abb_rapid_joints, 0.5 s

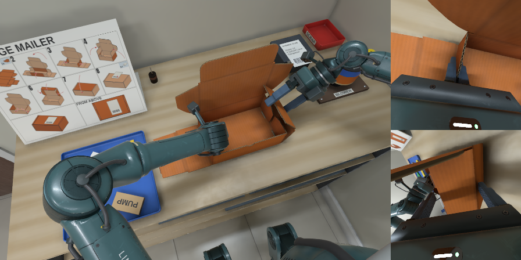R joints 94 53 -95 92 -48 62 -152, 493 -142 111, -1 71 -70, 0 -70 -71, 96. L joints 110 22 -125 106 -113 56 -86, 520 85 18, 51 0 -86, 0 -100 0, 2. Torso joints 300. Base. Camera 196 174 678, 46 -10 -88, -29 -96 -5
T_ROB_R: MoveAbsJ [93.7,52.9,-95.1,92.3,-48.3,62.1,-152.3], vmax, fine, tool0;
T_ROB_R: g_MoveTo 95.5;
T_ROB_L: MoveAbsJ [110.1,22.4,-125.2,106.2,-113.3,56.3,-86.0], vmax, fine, tool0;
T_ROB_L: g_MoveTo 2.2;
Set_torso [299.8];
Set_base [0.0,0.0,0.0];

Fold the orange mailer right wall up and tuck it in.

T_ROB_R: MoveAbsJ [90.0,53.1,-92.5,92.1,-44.1,59.1,-155.6], vmax, fine, tool0;
T_ROB_R: g_MoveTo 95.4;
T_ROB_L: MoveAbsJ [108.6,22.0,-126.2,105.7,-115.8,55.6,-84.2], vmax, fine, tool0;
T_ROB_L: g_MoveTo 0.3;
Set_torso [299.0];
Set_base [0.0,-0.2,0.0];
